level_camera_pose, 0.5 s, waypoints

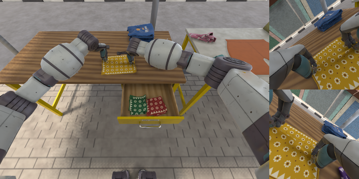R -29 583 662, -1 100 4, -7 -4 100, 0, tips 23 51 151, 30 70 154, 6 67 153. L -231 547 653, -1 100 0, 0 0 -100, 0, tips 22 -54 150, 29 -70 154, 6 -65 152. Base. Head 0 56. Camera 1407, 0 83 56, 100 0 0
R493646415499600504493496600000t500500500i500500500m500500500 L442637413499600500500500400000t500500500i500500500m500500500 B500500500 E500500

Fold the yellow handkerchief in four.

R493637415500600499495501600000t501519492i499483493m500495498 L442633413t502482492i500515494m500504498
